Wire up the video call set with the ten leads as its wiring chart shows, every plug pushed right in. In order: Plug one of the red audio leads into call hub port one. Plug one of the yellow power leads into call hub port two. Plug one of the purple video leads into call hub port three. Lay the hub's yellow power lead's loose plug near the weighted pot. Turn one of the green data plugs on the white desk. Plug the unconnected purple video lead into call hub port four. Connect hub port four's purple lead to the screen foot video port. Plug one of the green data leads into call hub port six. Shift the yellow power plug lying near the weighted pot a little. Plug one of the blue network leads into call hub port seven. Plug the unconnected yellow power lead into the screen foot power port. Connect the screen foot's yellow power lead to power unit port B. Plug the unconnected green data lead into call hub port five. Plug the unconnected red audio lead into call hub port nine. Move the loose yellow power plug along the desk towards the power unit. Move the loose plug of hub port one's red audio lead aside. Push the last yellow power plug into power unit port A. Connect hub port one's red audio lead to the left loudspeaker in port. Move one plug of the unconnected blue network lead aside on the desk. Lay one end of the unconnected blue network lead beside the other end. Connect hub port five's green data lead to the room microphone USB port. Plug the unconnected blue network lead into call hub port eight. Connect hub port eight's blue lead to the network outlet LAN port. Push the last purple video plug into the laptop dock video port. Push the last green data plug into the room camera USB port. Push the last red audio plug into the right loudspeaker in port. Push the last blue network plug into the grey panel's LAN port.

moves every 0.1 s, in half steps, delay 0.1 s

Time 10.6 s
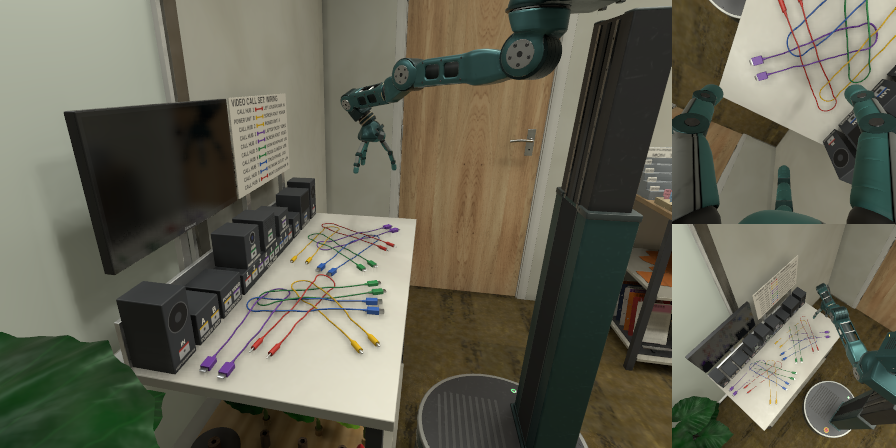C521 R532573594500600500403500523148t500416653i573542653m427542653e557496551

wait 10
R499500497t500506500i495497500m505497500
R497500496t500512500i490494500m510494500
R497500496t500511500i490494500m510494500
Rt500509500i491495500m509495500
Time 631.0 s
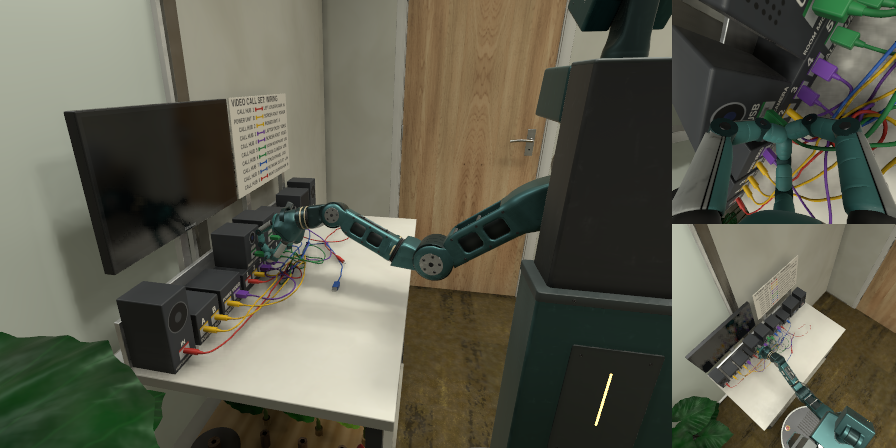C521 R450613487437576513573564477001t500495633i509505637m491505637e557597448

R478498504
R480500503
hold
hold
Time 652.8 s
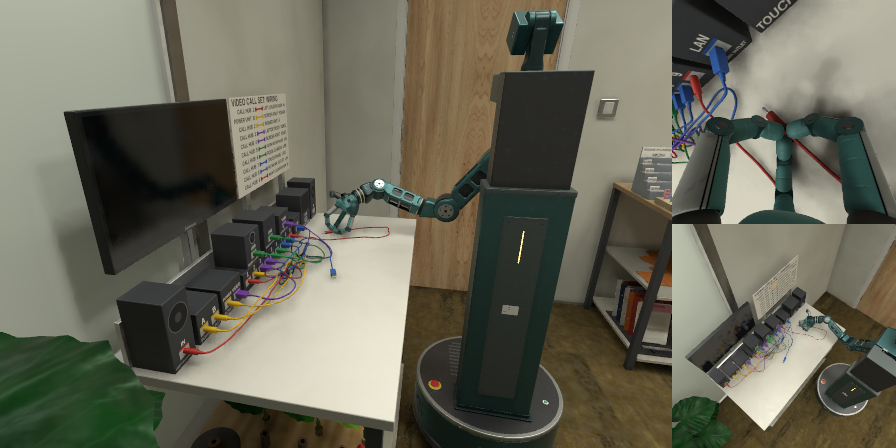C521 R495634582445581479576559529005t500491634i510506637m490506637e601610578

Rt500504498i489493491m512493491
Rt500504498i488493491m513493490
R500500500t500505498i487493490
R500494500t500505497i486492489m514492489
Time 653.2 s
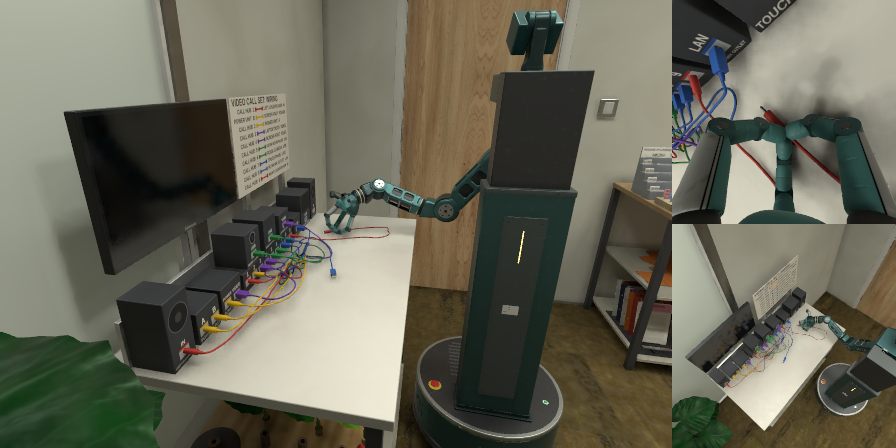C521 R495634583446581479576559529001t500494633i509505636m491505636e601610578

R500484500t500506496i485491488m515491487
R501466503i484491487m516491487
R504454509500504500500t500507495i484491486m517490486
R512454524500512500500t500508495i483490485m517490485
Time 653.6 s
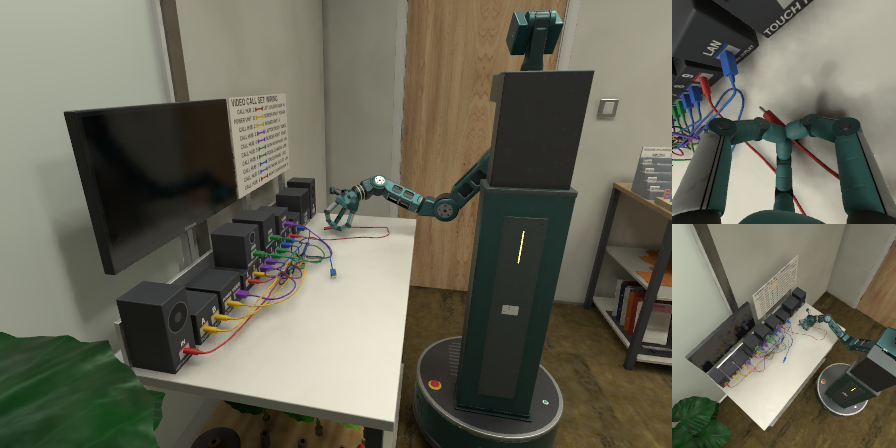C521 R495629583445581479576559529001t500494633i509505637m491505637e600609578

R520458544499520502500m518490484
R525470565501528503500t500508494i482490484
R527480583500536504500
R521494591500540504500
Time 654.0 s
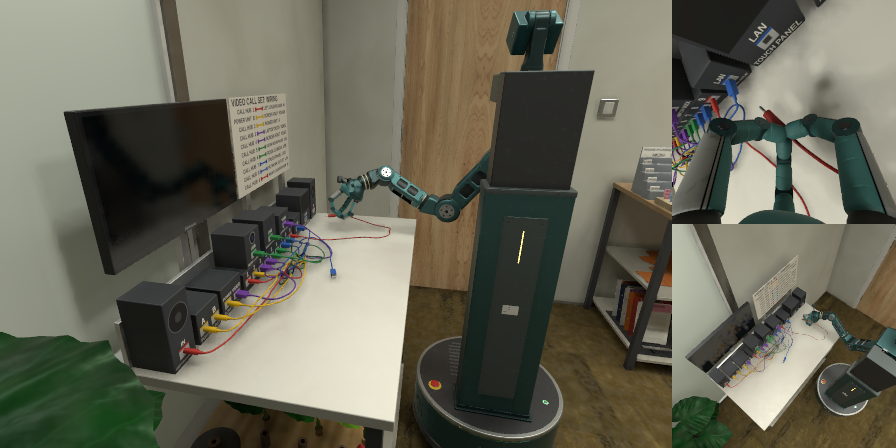C521 R500621595441580489579560515001t500494633i509505637m491505637e603610580

R512504596500540504500
R501514595501538503500
R491522588501534503500m519489484
R478524570501528503500
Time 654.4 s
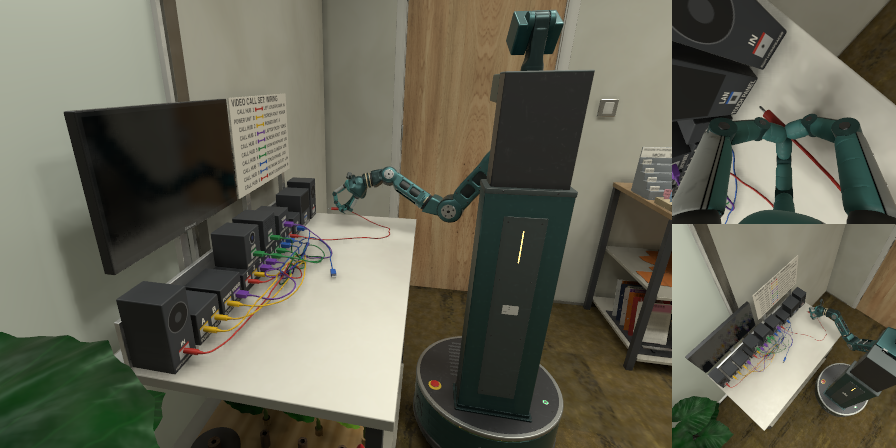C521 R501622616438578506578562492001t500494633i509505637m491505637e606612582

R467522551501520503500
R458518530502510501500t500509494
R455514518m519489483
R465510507
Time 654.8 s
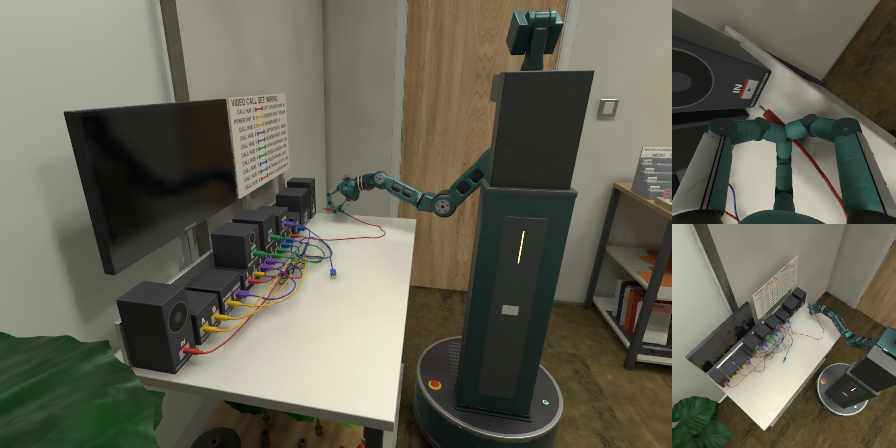C521 R494627626439578514576563482000t500494634i509505637m492505638e601608585

R479506503
R490502502
hold
hold
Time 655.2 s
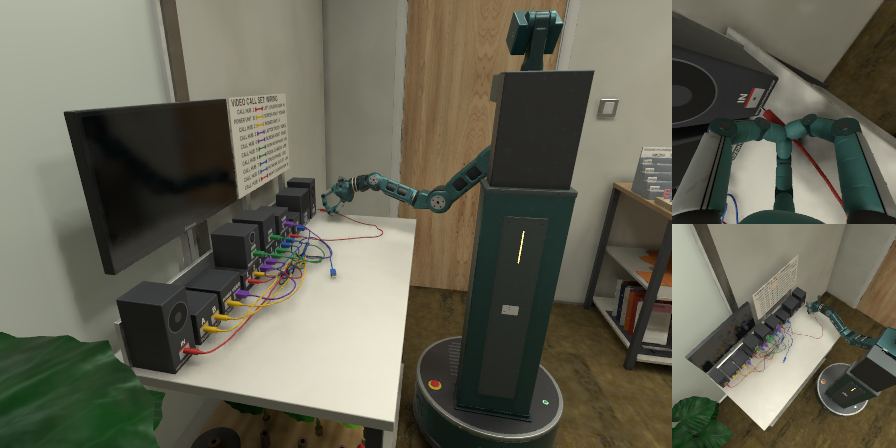C521 R490628627439578514576563483000t500494634i509505637m492505638e597604587

hold
R490498502499500497500
R481496506498500495500
R484496505498500495500
R492500503
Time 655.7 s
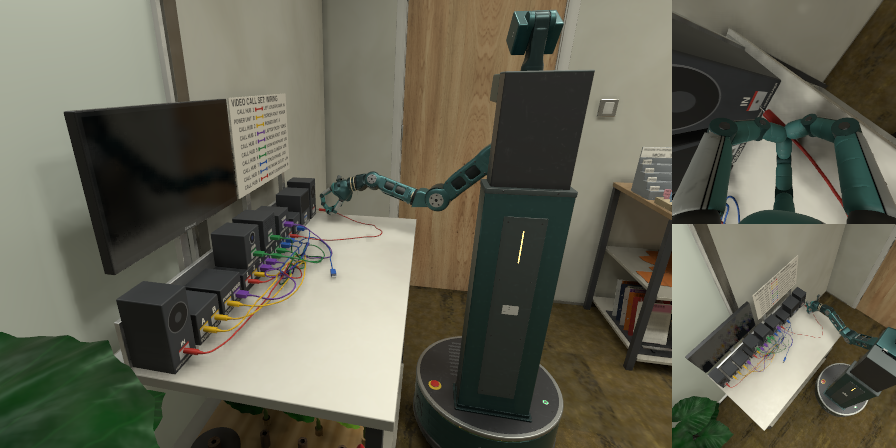C521 R488628628440579514577561482000t500494634i509505637m492505638e595602588

R494502499
R495504497
R495504497
R496504498
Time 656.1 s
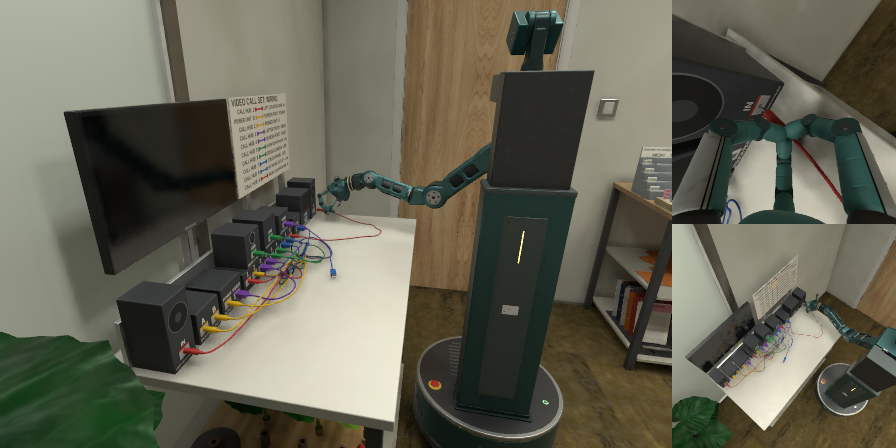C521 R486628628441580513578560482000t500494634i509505637m492505638e593600588

R496500500
R494496504
hold
hold
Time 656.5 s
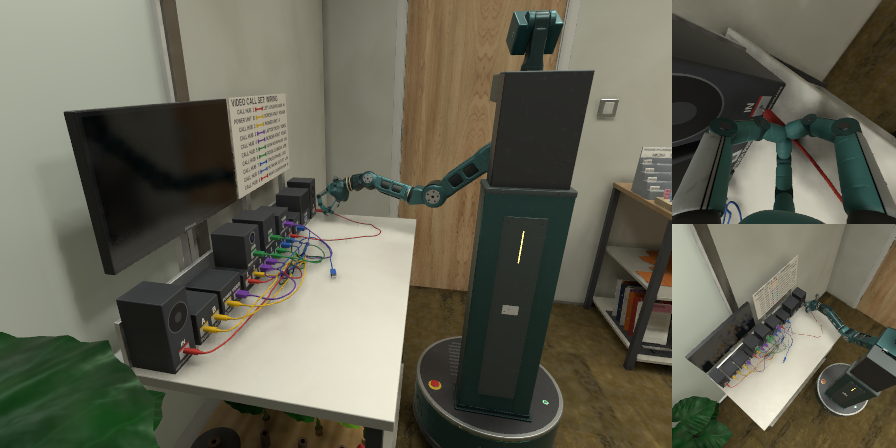C521 R485628628441580513578560482000t500494634i509505637m492505638e592599588

hold
Rt500511492i480488481m521488480
Ri479488480m521488479
R496498503
R492498503m522487479
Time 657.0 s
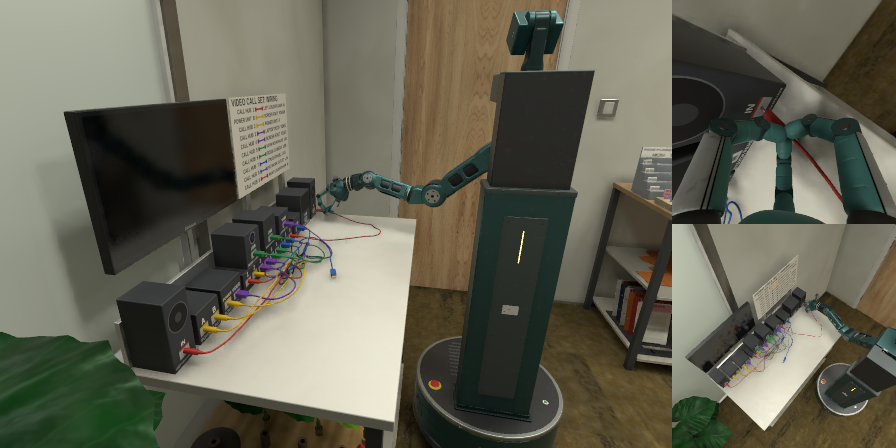C521 R485628628441580513578560482000t500494634i509505638m492505638e592599589

R487498503
R485498503
R485498503
R483496503
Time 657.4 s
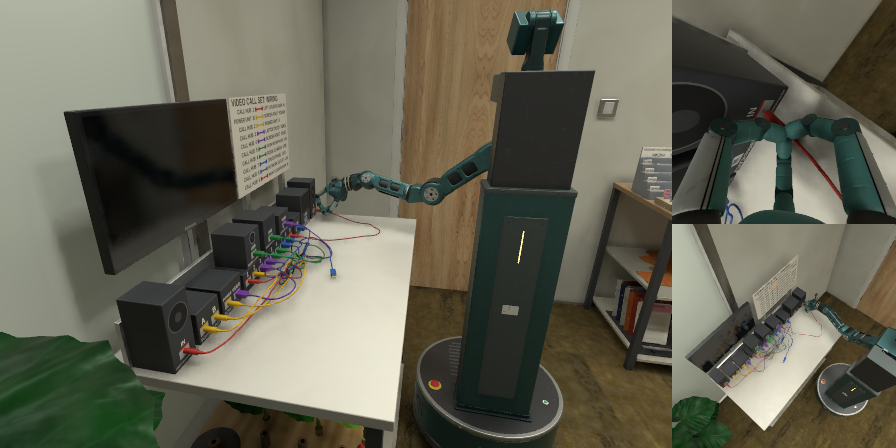C521 R484628629441580513578560482000t500495634i509505638m491505638e590597589

R480496503
R478498504
R482500504
R485498503
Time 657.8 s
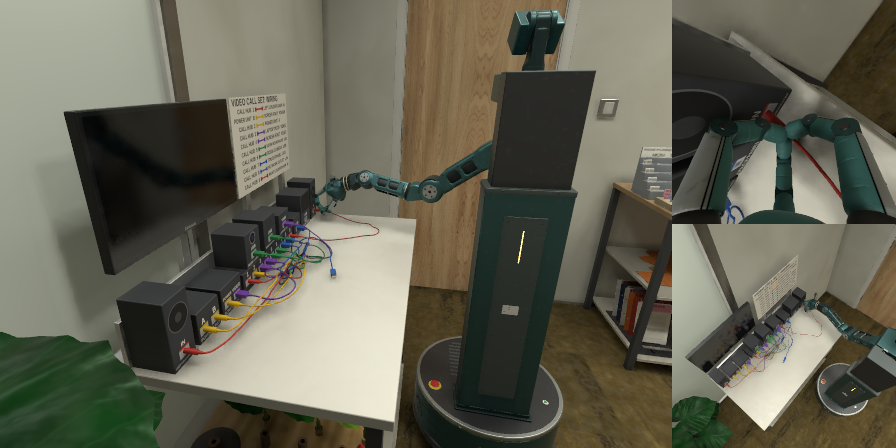C521 R482628629441580513578560482000t500495633i509505638m491505638e589595590

hold
hold
R492498503t500509494i481489482m520489482
R497498501t500500498i491495490m510494490
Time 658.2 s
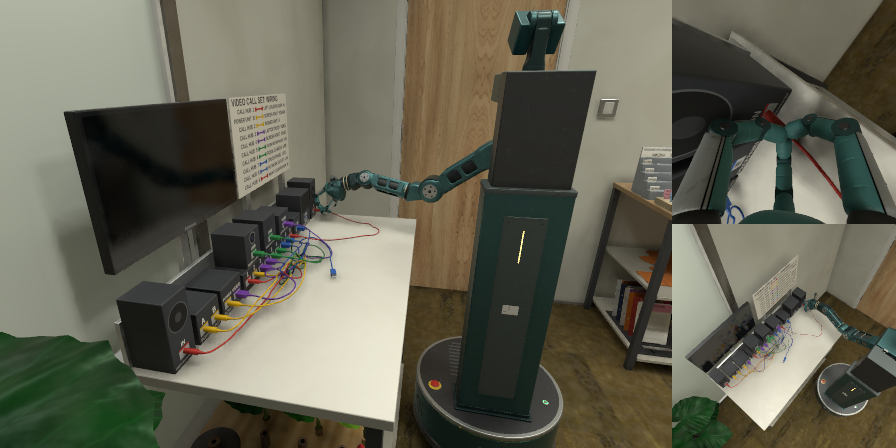C521 R482628629441580513578560482000t500495633i509505638m491505638e589595590

R498500499t500490502i503502497m497502497
Rt500487504i507504499m492504499
R500498500t500488504i508505500m491505500
Rt500490503
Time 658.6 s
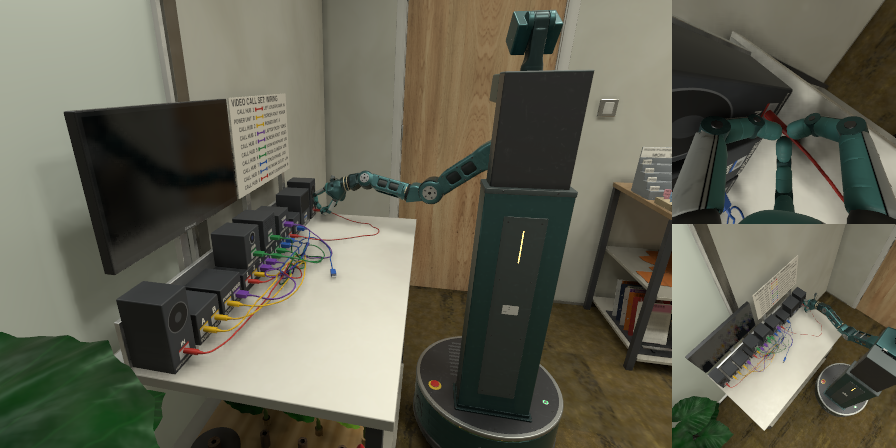C521 R482628629441580513578561482013t500486636i513507636m487507636e589596589

Ri502501500m498501500
R497500501t500495500
R500494500t500496501
R505488498
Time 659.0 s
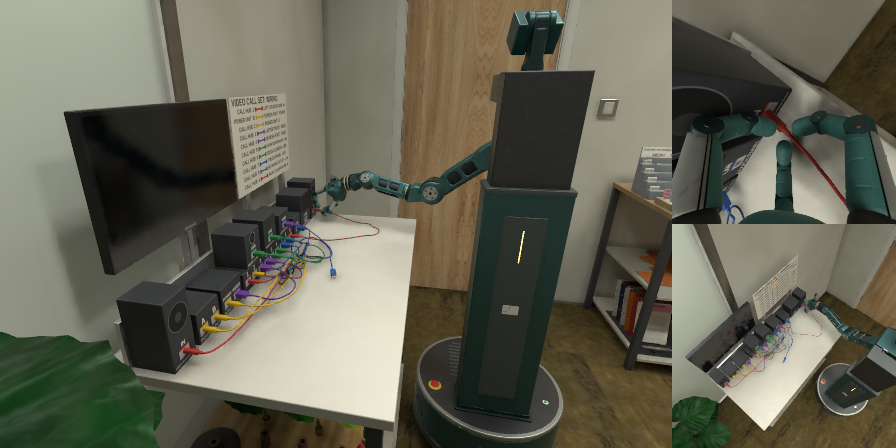C521 R483628629441579513577561482022t500481636i517510636m483510636e590596589

R518480496
R533472492
R553464489t500502500
R568460485t500503499
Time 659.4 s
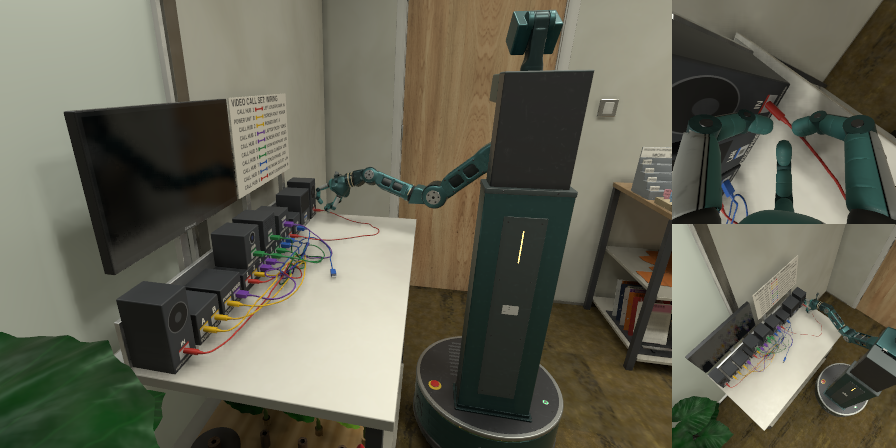C521 R488623627441579513577561482024t500478637i516509636m484510636e593600588

R571460484t500503499
R568464485
R550474490
R533484492
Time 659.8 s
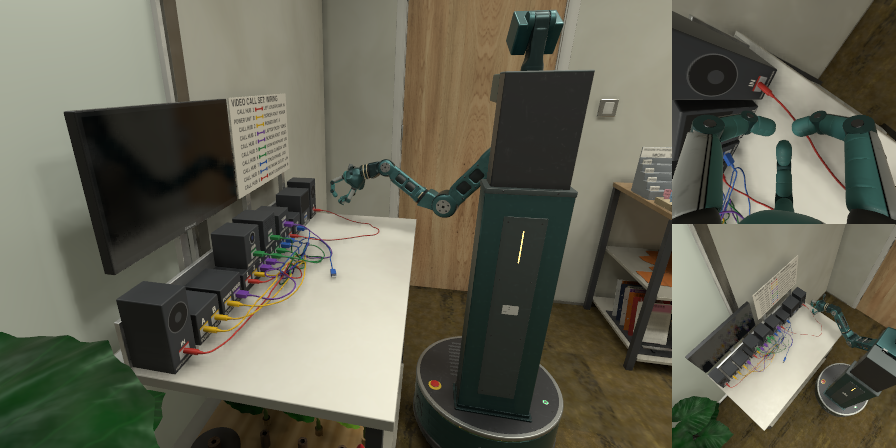C521 R503614624441579514577561482022t500481636i516509636m484509636e602608586

R517492497
R504498500
R500500500
hold
B499500500
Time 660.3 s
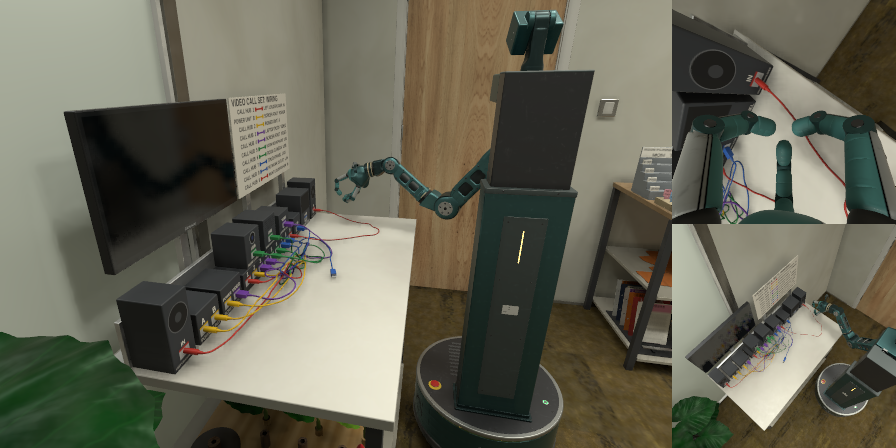C521 R506613624441580513578561482022t500481636i516509636m484509636e604610585

B491500500
B477500500
B462500500
B451500500
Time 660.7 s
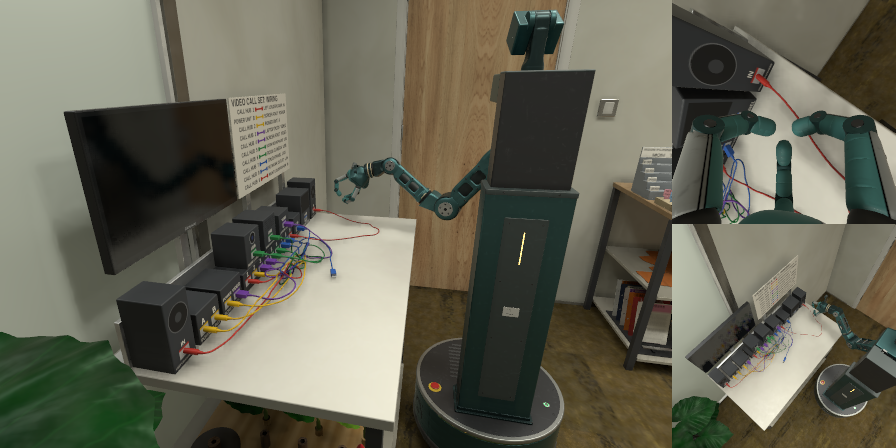C521 R505613620441580513578560482022t500481636i516509636m484509636e603610581

B446500500
B448500500
B456500500
B468500500
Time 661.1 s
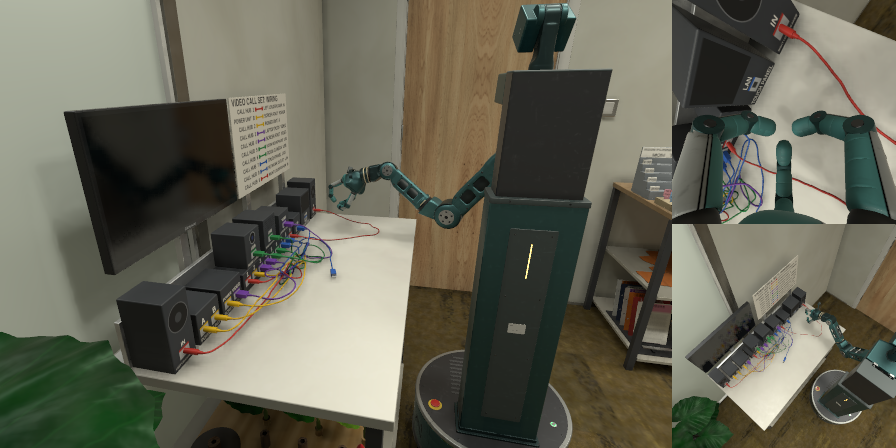C521 R499613597441580513578560482022t500481636i516509636m484509636e598610559

B484500500
hold
hold
hold
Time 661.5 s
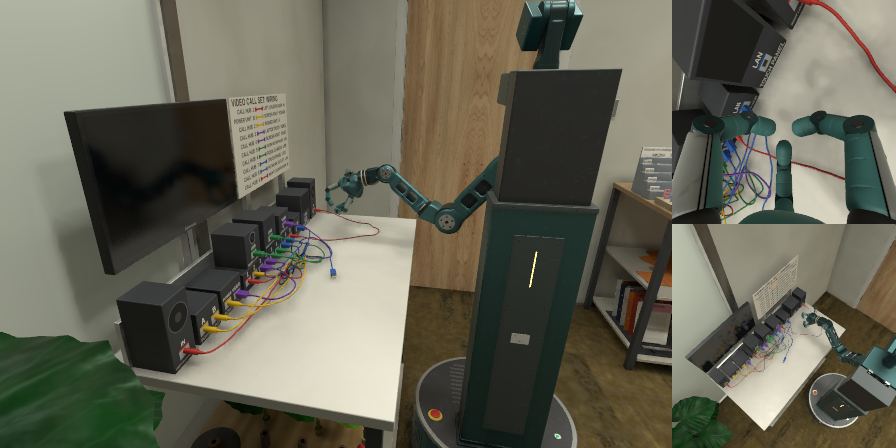C521 R497613588441580514578560482022t500481636i516509636m484509636e596610550

hold
hold
hold
hold
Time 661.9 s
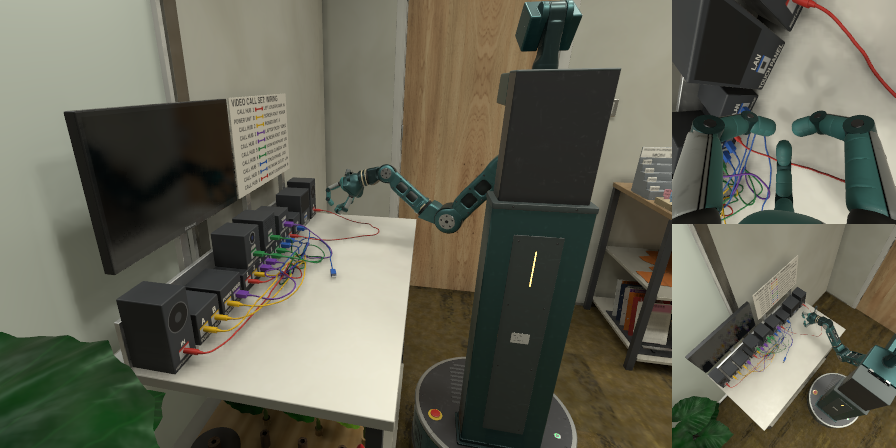C521 R497613589441580513578560482022t500481636i516509636m484509636e596610551

R501496489500492500500
R501492471500484500500
R500488451500470500500
R500484430500458500500
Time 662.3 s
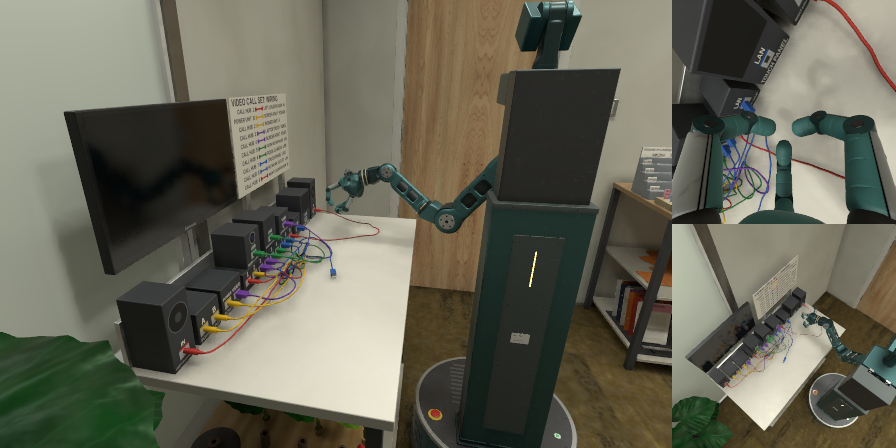C521 R498612586440580510579560487022t500481636i516509636m484509636e596610551

R500482421500452500500
R500484417500448500500
R499488414498448499500
R499490414498448499500
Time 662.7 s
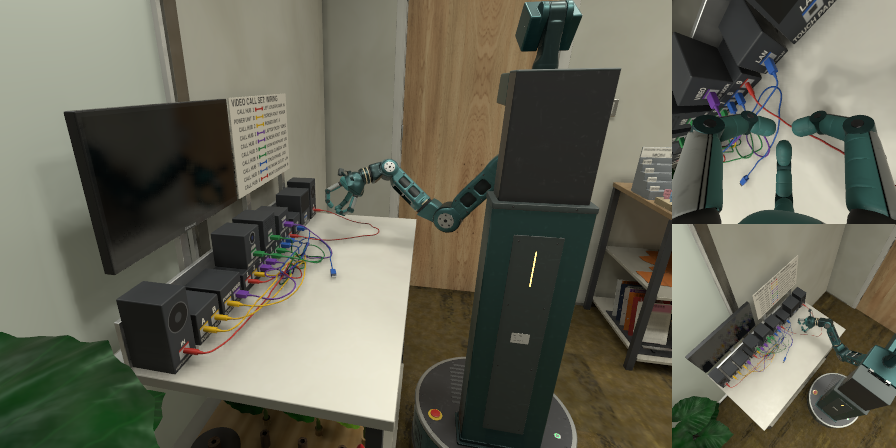C521 R497609569441580490578560515022t500481636i516509636m484509636e595609551

R499492414500448500500
R498494416500448500500
R497496418498450499500
R499500414498448499500
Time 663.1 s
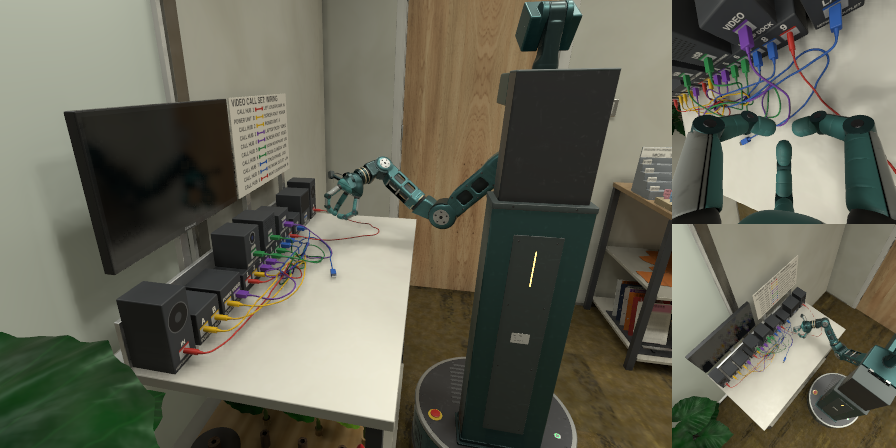C521 R497607550449580468567560544022t500481636i516509636m484509636e590605551

R499502414498448499500
R497504413498448499500
R497506413500448500500
R496508415500450500500
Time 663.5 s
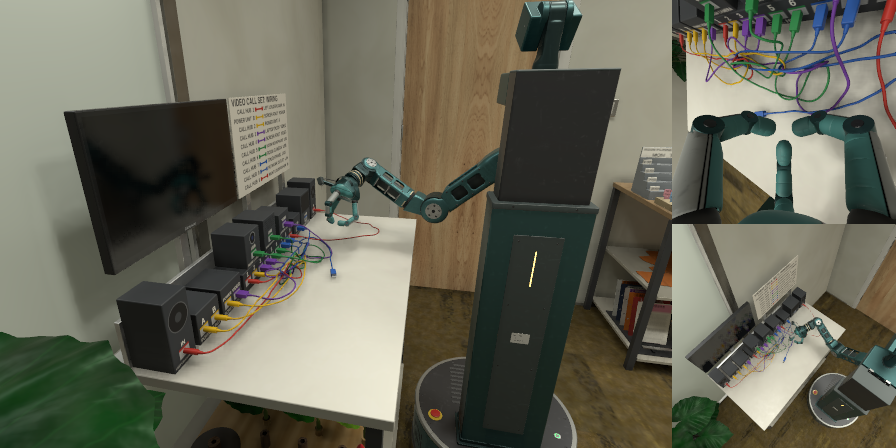C521 R497607530466580450546560566022t500481636i516509636m484509636e581599549

R497510418500450500500
R499512423500454500500
R499510441500466500500
R500506464498480499500
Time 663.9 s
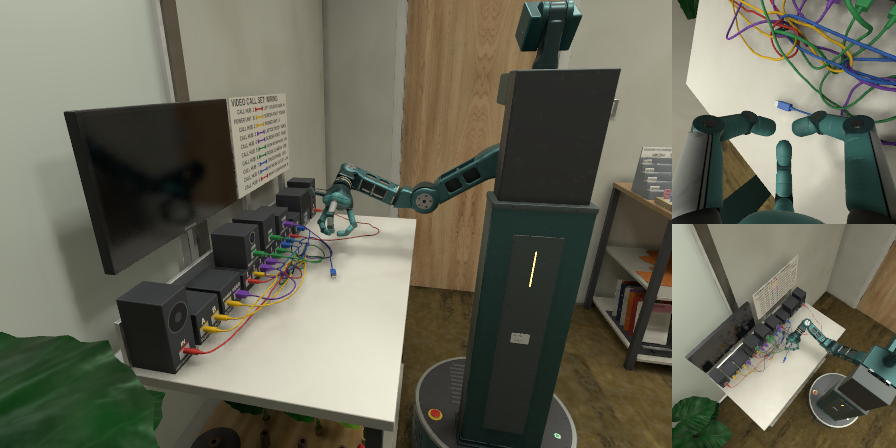C521 R497610512486580442518560578022t500481636i516509636m484509636e571588544

R501502485498490499500
hold
hold
R500500500
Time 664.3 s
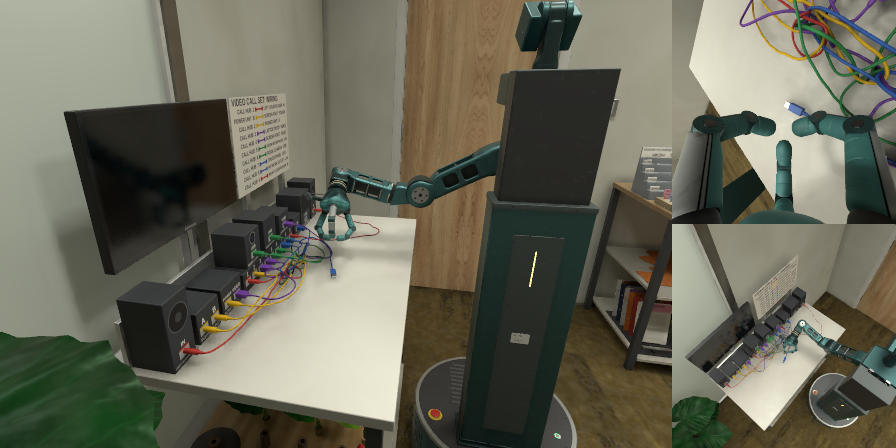C521 R497611507493580440510561579022t500481636i516509636m484509636e567584542

R500502500
R500510500e500512500
R500526500e500528500
R500540500e500540500
R500548500e500544500
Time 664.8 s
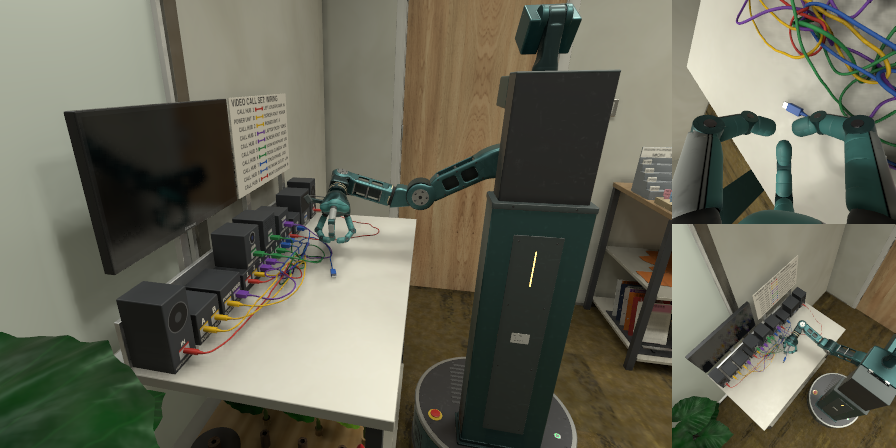C521 R497614507492580440511561579022t500481636i516509636m484509636e568587542

R500550500e500544500
R500542500e500542500
R500528500e500538500
R500512500
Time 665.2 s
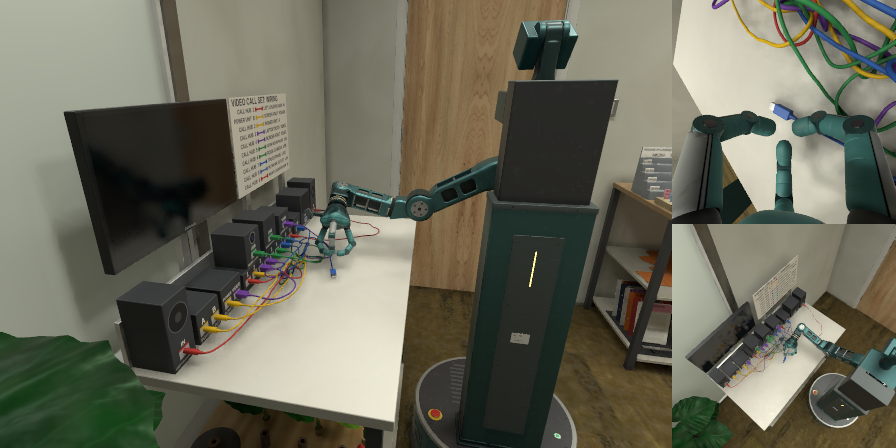C521 R497624507493580440511561579022t500481636i516509636m484509636e568596542

hold
hold
hold
hold
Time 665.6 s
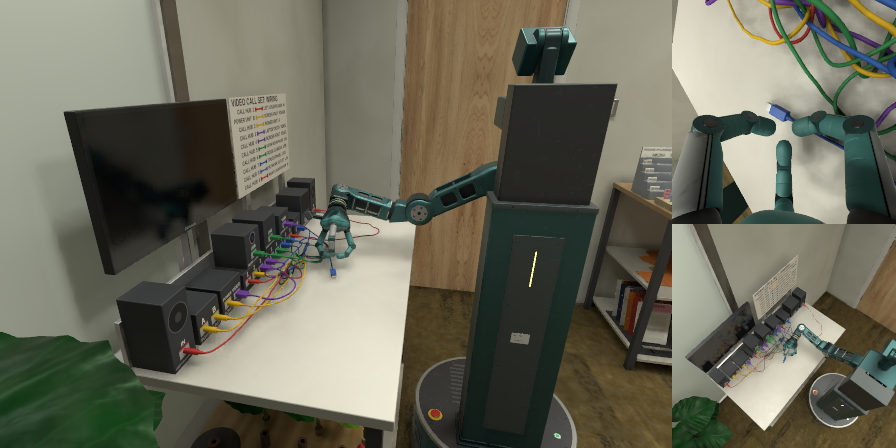C521 R497625507492580440510561579022t500481636i516509636m484509636e568598542

R499510493502498501500
R497518483502496501500
R496528478500496500500
R497534480500496500500
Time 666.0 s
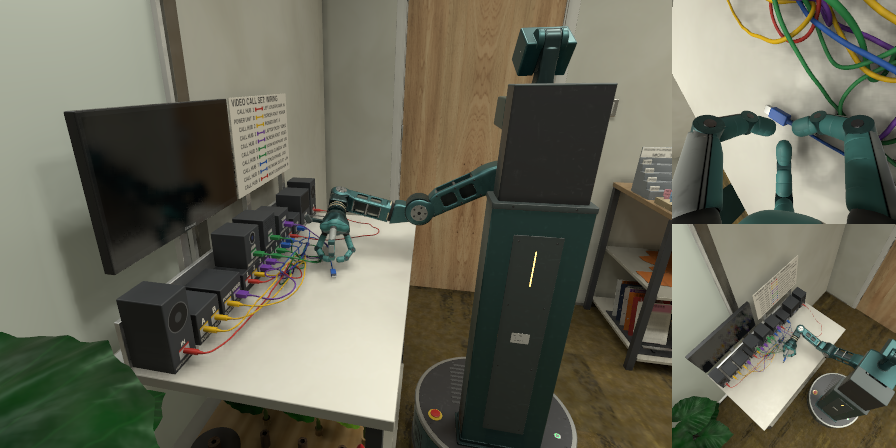C521 R497628504493580440509560579022t500481636i516509636m484509636e567598541

R497528489
R497516496t500502500i498499500m502499500
R500508500t500505500i496498500m504498500
hold
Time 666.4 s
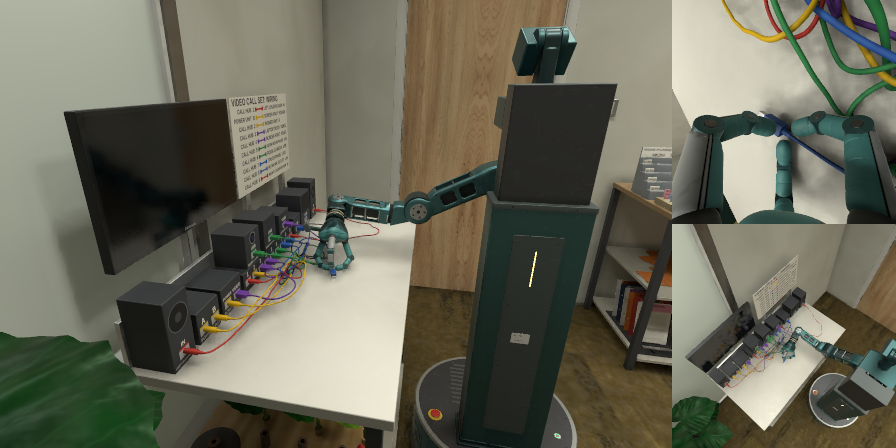C521 R496633502494580440508560580019t500482636i516509636m484509636e566596540

Rt500504500i496498500m504498500
Rt500504500i496498500m504498500
Rt500504500i496498500m504498500
Rt500499500i496498500m504498500
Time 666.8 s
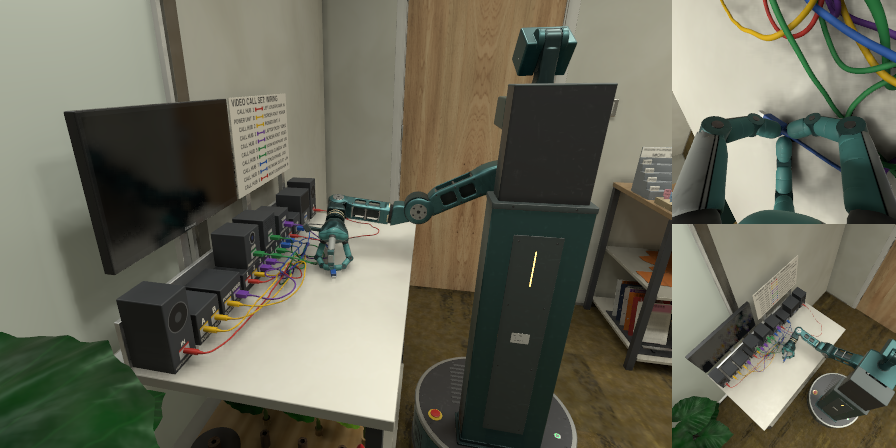C521 R496633502494580440508560580009t500487636i511506636m489506636e566597540

Ri496498500m499500500
Rt500502498i497498498m503498498
Rt500505498i495497496m505497496
Rt500506497i495497495m506496495
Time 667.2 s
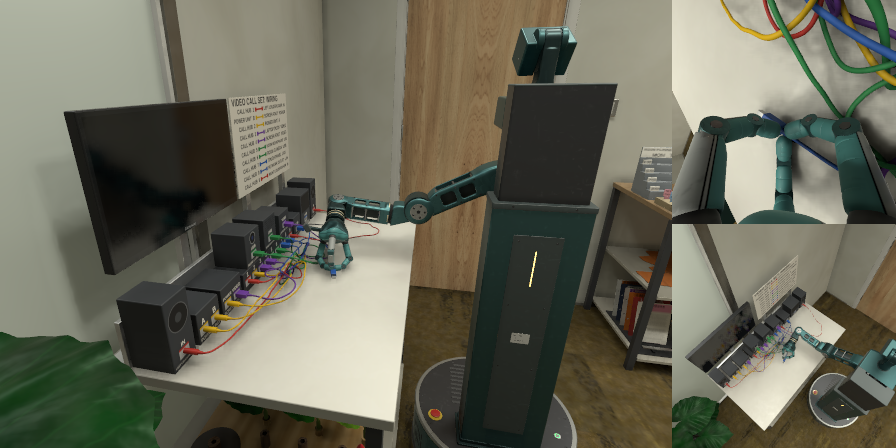C521 R496633502494580440508560580007t500487636i509505637m490506636e566597540

Ri494497495m507496495
Rt500505498i493496494
Rt500505498m508495494
Rt500505498i492495493m509495493
Rt500504498i491495493m509495493
